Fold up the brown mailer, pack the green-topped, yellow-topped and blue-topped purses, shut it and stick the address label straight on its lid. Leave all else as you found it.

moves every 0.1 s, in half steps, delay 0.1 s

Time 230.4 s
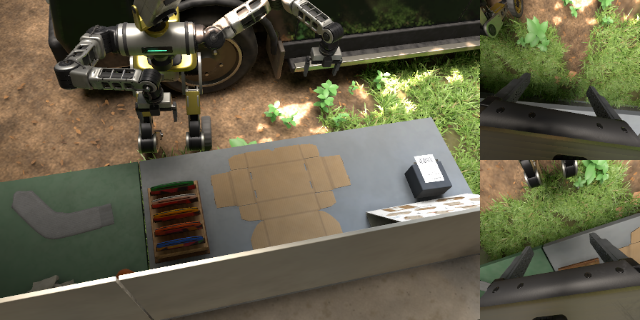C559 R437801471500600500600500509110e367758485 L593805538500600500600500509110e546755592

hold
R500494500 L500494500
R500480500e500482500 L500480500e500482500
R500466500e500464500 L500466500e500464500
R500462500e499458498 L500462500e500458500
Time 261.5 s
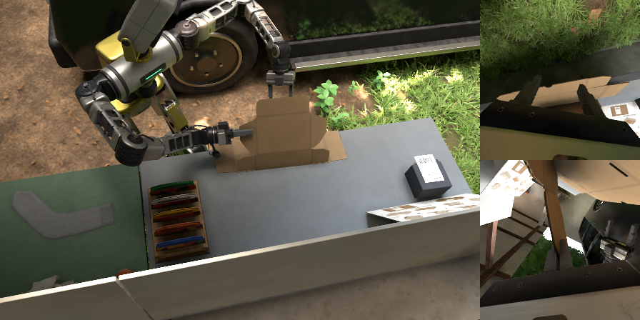C559 R524806466599498517489567573002e426765418 L556829519509583446594474477066e512777609

R498536520472486520500e498488501 L504506507495516488500
R498536520472486520500 L505508509497516490500
R498538520471488521500 L504506507495516491500
R498540520472488523500 L504506505495514488500
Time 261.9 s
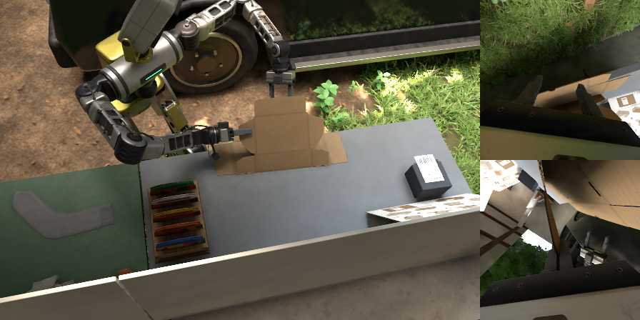C559 R523811471596512525475579556002e426762419 L557830520509581442589467467066e511777611

R497542518474488522500 L503506500495514488494
R498544517474488522500 L502504496495514488500
R498542517478488523500e523462541 L504502492496514485500
R500516503501494514500 L501502489496514485500
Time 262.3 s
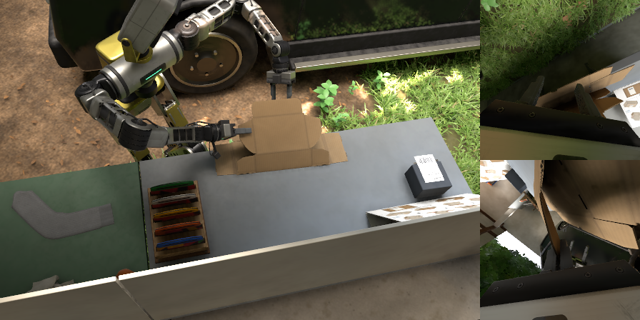C559 R523818474592529528462586535004e431753426 L557830520510578438581458459060e510777612

R503488487525502502500 L501502486497512487500
R502476475537506495500 L502500483497512487500
R503474469537510495500 L501500486496514485500
R504474471537512495500 L501502486496514485500
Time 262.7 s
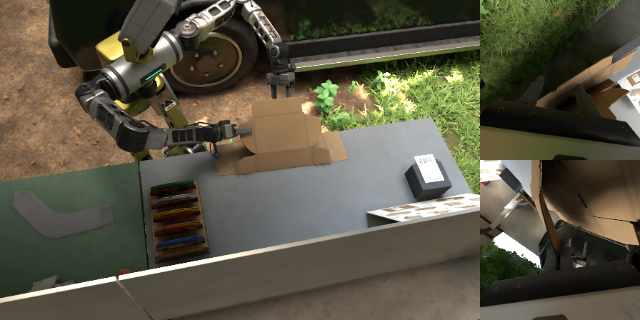C559 R523815473591527532461582542004e427756421 L557831518512575435572449453060e510778611

R504472471537514495500e473542470 L501502486496512485495
R505474465539514497500e477534478 L501502486496512485500
R504476463539516497500 L500500487496514485500
R504480461537518498500 L500500484496514485500
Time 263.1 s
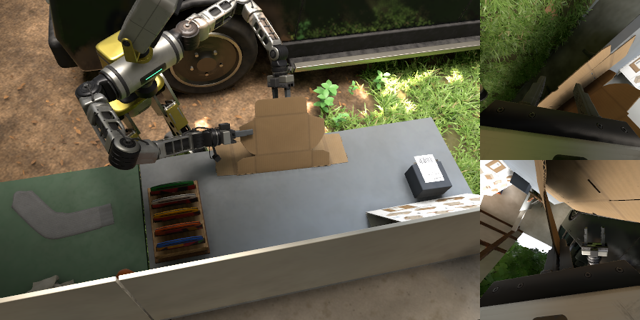C559 R524807466595512529471568567002e419768413 L558831514513571431559438448055e511778611

R505482459536518499500 L500500484496512485500
R505484459537518501500 L501500486497512487500
R506486457537518501500 L501500486497512487500
R506490457535518502500 L501502486496514485500
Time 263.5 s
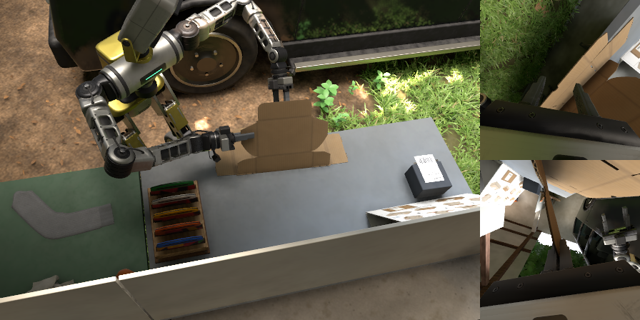C559 R525802459598501520482550585002e415774410 L558831511514568428547431444055e512778610

R507492455535518502500e491510495 L501502486496514485495
R506494454538516505500 L501500486496512485500
R506496451538514508500 L501500486496512485500
R508500450538508508500 L499500486496514485500
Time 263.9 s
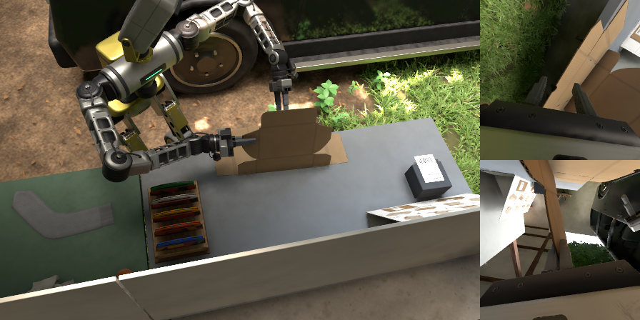C559 R526798451599496510491530595002e414777409 L558831508514564425535426443050e513778609

R507502448539504510500 L500502487496514485500
R508506447539502510500 L501502486496512485500
R508510447539500510500e482516494 L501500486497512487495
R508514447540500511500 L500500484497512487500
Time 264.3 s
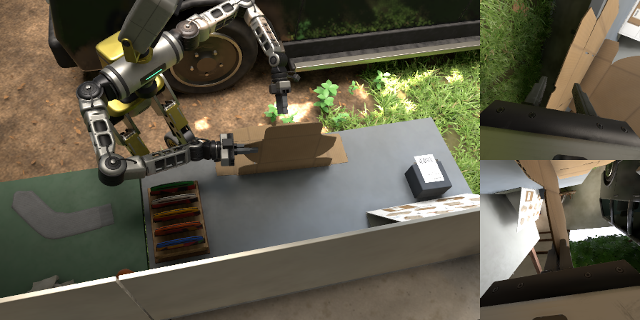C559 R528797440600498506494504600002e409781408 L558831505513561422520421442050e514778608

R508516452537500511500 L501502486497512487500
R504514471525500508500 L501502492496508493500
R501510489
hold
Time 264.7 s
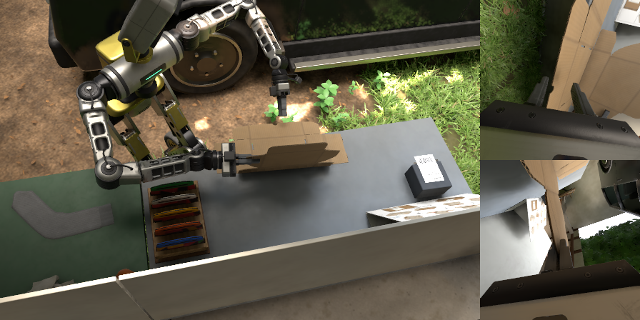C559 R529798431600500506494480598002e406785407 L558831503512558419509418443045e515779606

hold
hold
hold
R502506499500498503531
hold
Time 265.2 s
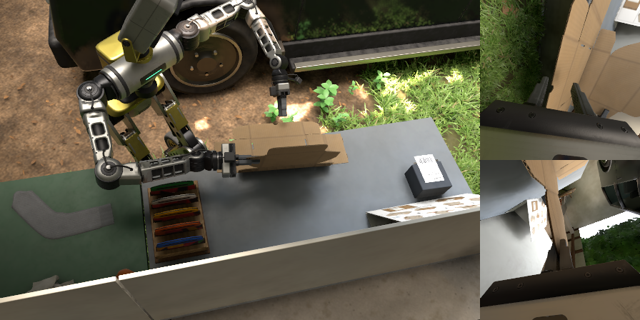C559 R529798431600501507494479598016e406786407 L558831503512557419509418443045e515779606

hold
R500498500
R476498499
R434498495
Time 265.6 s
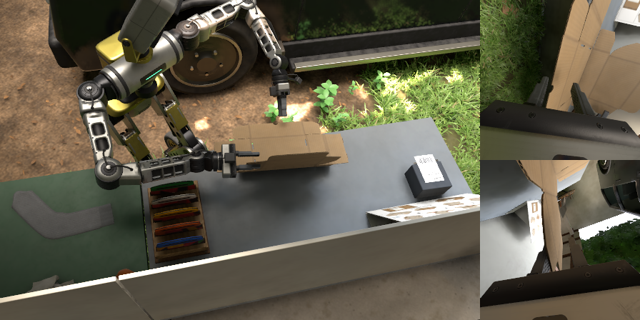C559 R527799431600502507494480598033e404785406 L558831503512557419509418443045e515779606

R408498492501502502500e418482479
R411500498504504505500
R438500510506508511500
R474506519511514520500
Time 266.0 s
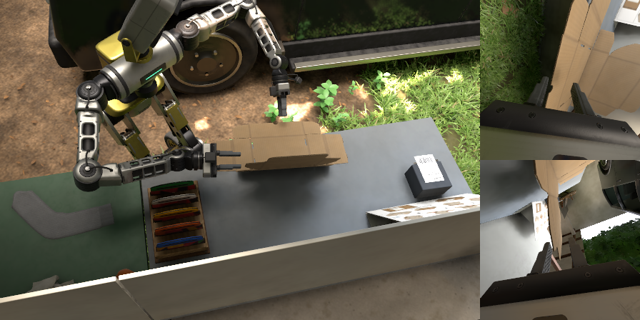C559 R511799430600504504497477597033e391782403 L558831503512557419509418443045e515778606

R499510527513518525495
R506514529514518527500
R504514527516520529500e549426519
R503512529514520530500e552426525
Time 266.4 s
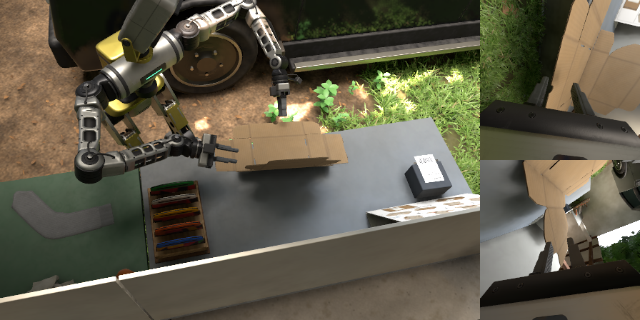C559 R510801437596525492517468593028e399765405 L558831503512557419509418443045e515779606

R501510530513520528491e550434529
R501512530516520529500e547440532
R503514529516520529500e546450534
R504514527516520526500e544456534
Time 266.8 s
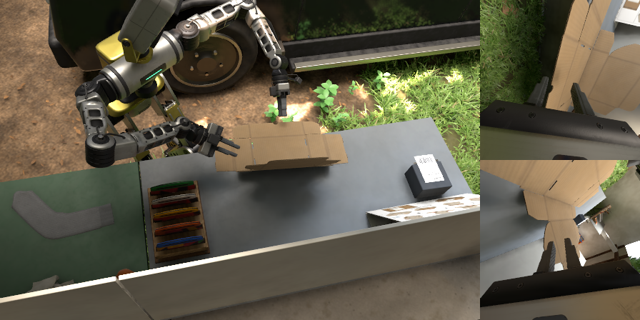C559 R510803443587546482537464585019e409752412 L558831503512557419509418443045e515779606

R512518524521520522492
R524526519524520517500
R532534517527520514500
R535534515529520510500
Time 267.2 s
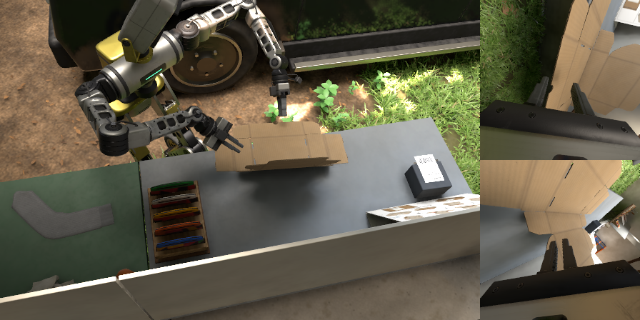C559 R514808447578559478553458574011e417749417 L558831503512557419509418443045e515779606

R537534514530520509500
R537534514529520510500
R537534514529520510496e539522522
R535534515529520510500
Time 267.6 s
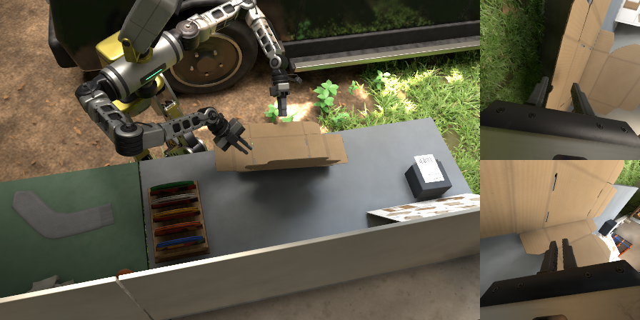C559 R523816451568571482568447551004e428756422 L558831503512557419509418443045e515779606

R535534515529520510500
R538534515528520508500
R543536514528522508500 L502506493
R547544513526524510500 L509516480500502500500
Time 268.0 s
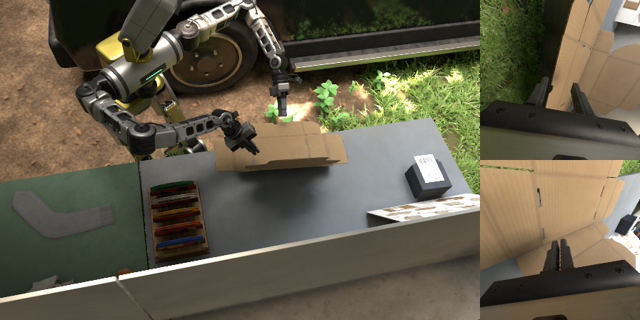C559 R531824454560579488578444527005e436764428 L558831502512557419509418443045e516779606

R546548509520522509495 L513526469
R538548505512516508500 L513528466500502500500
R525542502507510505500e527528532 L513526466502502499500
R511538501 L513526466502502499500
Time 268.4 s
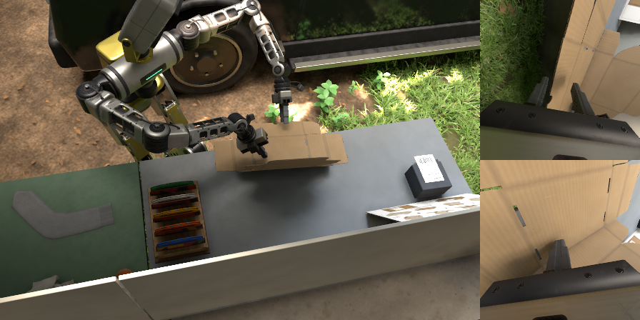C559 R539833455554584489584447512000e443771434 L560836496510557419508418443045e520780600

R502526499 L511506473500502500500
R498514501 L506472485500502500500e508488491
L502450490506500501500
L502444483514500501500
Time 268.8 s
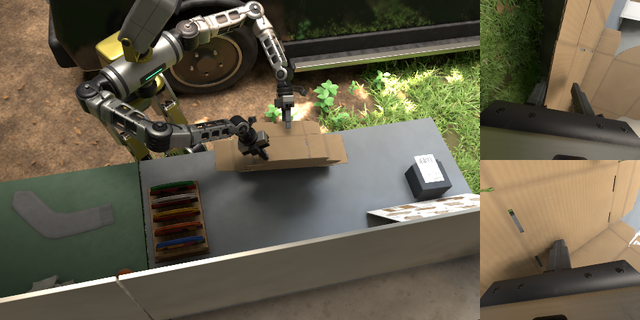C559 R540836455554583489584447510000e445774436 L562835491509558419507419442046e523780595

L502448475521500503500
R498516501 L503452466528500503500
L505462462534500503500
L506470457535500505500
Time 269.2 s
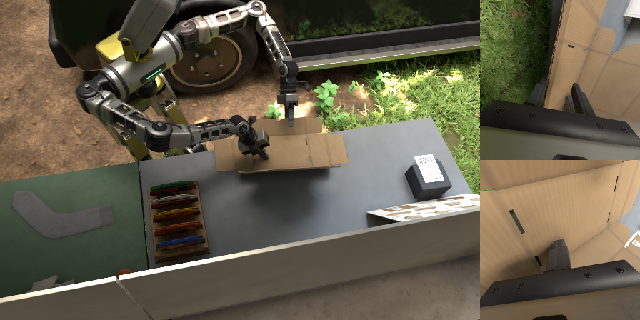C559 R540836455555583489584446510000e444774436 L563824487508572431508431428046e526775590

R497518503500500503500 L506480454535498505500
L504488448532500505500e522462401
R495518504 L503500443532500505500
L503508441532500505500
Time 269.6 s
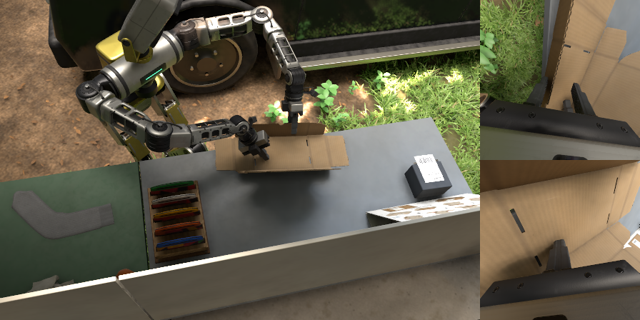C559 R540836455555583488583446510000e445774436 L565822477506590456510455411046e532766566

L501518442528500503500
L500528446523500502500
L500524472515500503500
L499502508
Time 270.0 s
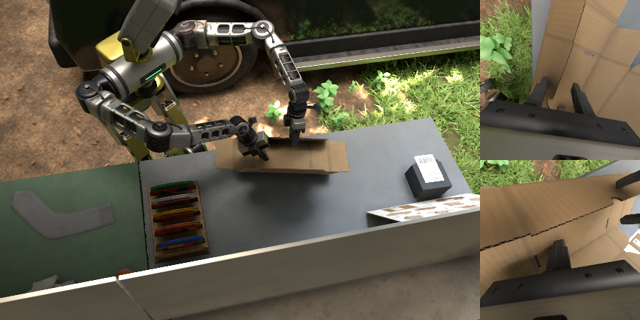C559 R540836454555583488584446510000e444774436 L565825467504596472510471405045e533765549

L501486536
L504484546
L508496545
L508514545e502502540
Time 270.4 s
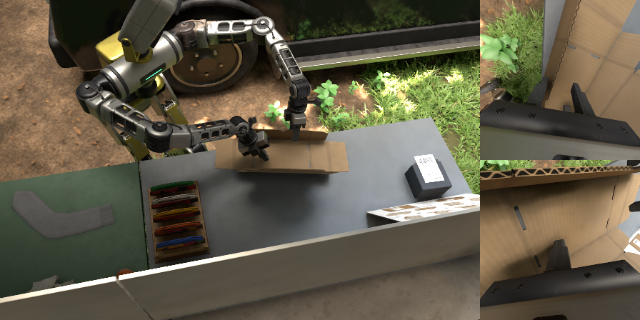C559 R540836454555583488584446510000e444774436 L566823476504596473511472404045e533764556

L508530545e500506538
L509536542
L507530533
L503514516
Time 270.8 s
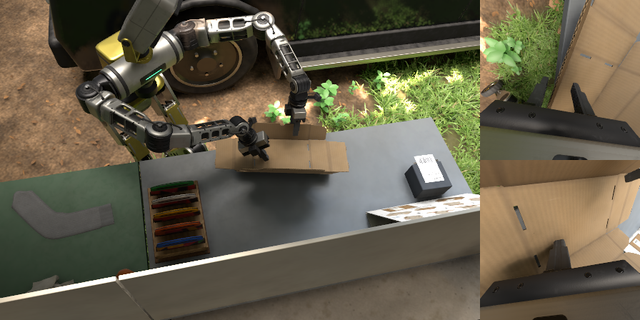C559 R540836454555583488584446510000e444774436 L567829485504596472511472405045e533766563

hold
hold
L500502500501498502492
hold
L502502499500500500500
